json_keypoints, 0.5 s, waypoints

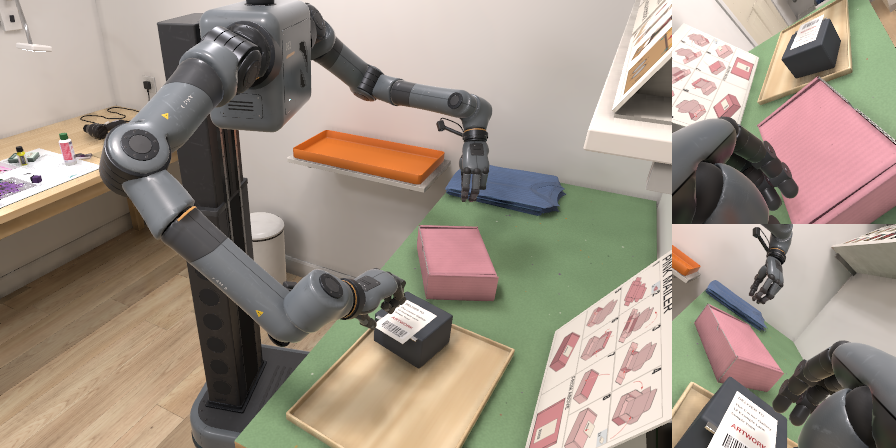R 390 -386 151, 23 36 -90, 48 76 43, 43, tips 17 17 123, 26 76 124, 6 76 125, -13 41 67. L 547 138 163, 0 0 -100, -16 99 0, 24, tips 16 -26 124, 25 -67 124, 6 -68 125, -13 -40 66. Base. Camera 461 -1123 741, -18 86 -49, 98 21 1
{"right": {"points": [361.8, -428.8, 259.0, 374.7, -409.5, 137.1, 404.9, -361.7, 164.0], "thumb": [17.0, 17.2, 123.3], "index": [26.2, 76.0, 124.4], "middle": [5.6, 76.5, 124.9], "ring": [-13.1, 40.7, 66.8]}, "left": {"points": [546.4, 138.2, 283.1, 542.9, 160.3, 163.1, 550.1, 116.6, 163.0], "thumb": [16.3, -26.3, 123.9], "index": [25.3, -66.7, 124.4], "middle": [5.6, -67.5, 124.7], "ring": [-13.1, -40.2, 66.4]}, "base": [0.0, 0.0, 0.000]}

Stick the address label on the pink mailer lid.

{"right": {"points": [363.1, -431.7, 258.4, 375.8, -412.7, 136.4, 406.4, -364.5, 163.5], "thumb": [17.0, 17.0, 123.3], "index": [26.3, 75.9, 124.4], "ring": [-13.2, 40.7, 66.9]}, "left": {"points": [546.9, 137.5, 283.1, 543.2, 159.9, 163.1, 550.5, 115.7, 163.0], "thumb": [16.3, -25.9, 124.0], "index": [25.1, -67.0, 124.4], "middle": [5.6, -67.7, 124.8], "ring": [-13.1, -40.2, 66.5]}}
